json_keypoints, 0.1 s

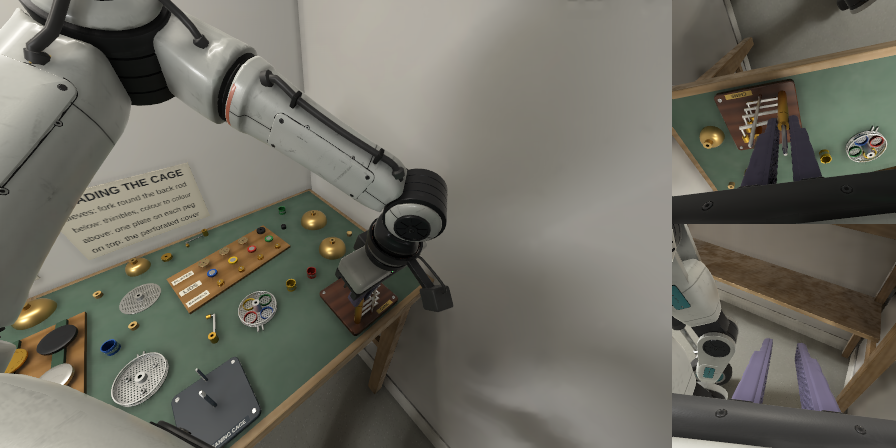R 243 -161 703, 13 88 -46, 99 -14 0, 30. L 413 84 965, 15 22 -96, -84 55 0, 14. Base. Camera 150 31 1361, 72 28 -64, 36 -93 0
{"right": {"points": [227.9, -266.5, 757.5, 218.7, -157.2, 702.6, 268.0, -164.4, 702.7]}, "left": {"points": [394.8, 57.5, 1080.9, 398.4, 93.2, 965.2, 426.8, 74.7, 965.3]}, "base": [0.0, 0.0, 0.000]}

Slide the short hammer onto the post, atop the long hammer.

{"right": {"points": [227.7, -266.5, 757.1, 218.5, -157.3, 702.3, 267.9, -164.5, 702.4]}, "left": {"points": [395.1, 56.6, 1079.6, 394.7, 95.1, 963.9, 431.3, 70.9, 964.0]}, "base": [-0.1, -0.1, 0.000]}
